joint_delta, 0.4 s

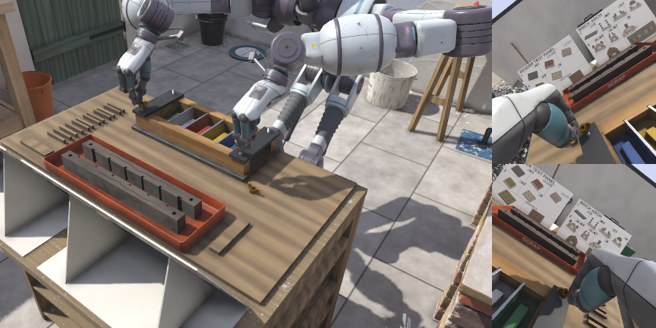R joints 120 54 -73 114 56 -79 58, 795 -205 938, 9 0 -100, 100 1 9, 0, tips 21 48 153, 25 66 155, 9 55 79. L joints -25 129 64 114 65 -61 71, 794 198 943, 8 0 -100, -100 -1 -8, 0, tips 21 -50 153, 25 -68 155, 9 -56 78. Torso joints 274. Base. Camera 1564 713 1571, -67 -44 -60, -58 81 4

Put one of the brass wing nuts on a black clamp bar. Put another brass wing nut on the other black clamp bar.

R499501500501499501501500t502514496i503487494m500500500 L498500499501497501502501t504487496i502513495m500500500 B500500500
